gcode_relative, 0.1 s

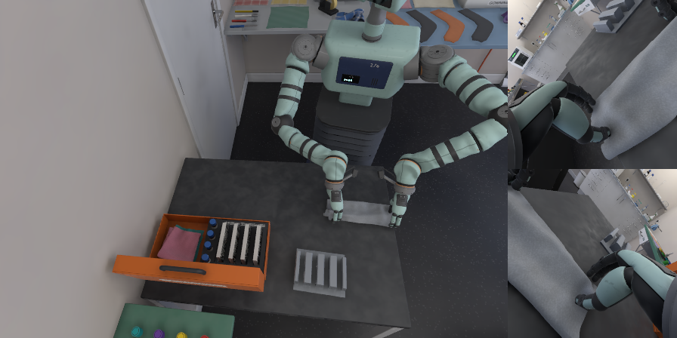R 569 14 18, 3 0 -100, 96 28 3, 35, tips 13 16 104, 18 63 105, 3 63 105. L 528 209 17, 2 0 -100, -99 -12 -2, 40, tips 13 -13 104, 17 -69 104, 4 -62 105. Base. Camera 1118 -35 1010, -54 -25 -80, -32 94 -8

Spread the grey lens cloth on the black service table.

T1 G91 G1 X0.1 Y0.2 Z1.1 A0.0 B0.0 C0.0 S34.5
T2 G91 G1 X0.3 Y0.3 Z1.2 A0.0 B0.0 C0.0 S9.0
T2 M100 (thumb) 0.5 -5.8 -2.0
T2 M100 (index) 0.3 3.5 -0.7
T2 M100 (middle) 0.0 1.4 -1.0
